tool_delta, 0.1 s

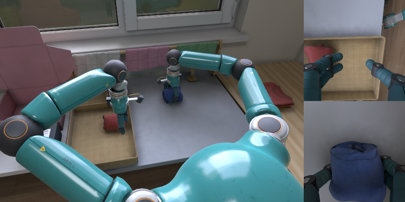R 102 705 848, 1 100 1, -36 -1 93, 52, tips 0 -32 144, 12 37 146, -12 36 146. L -112 583 539, 0 100 0, 11 0 -99, 45, tips 0 31 146, 12 -30 147, -12 -30 147. Base. Camera 721, 0 65 76, 100 0 0

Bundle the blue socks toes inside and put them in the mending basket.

R500499502501500500506t500493501i500501500m500503500 L500500500500500500501t500500500i500500500m500500500 B500500500
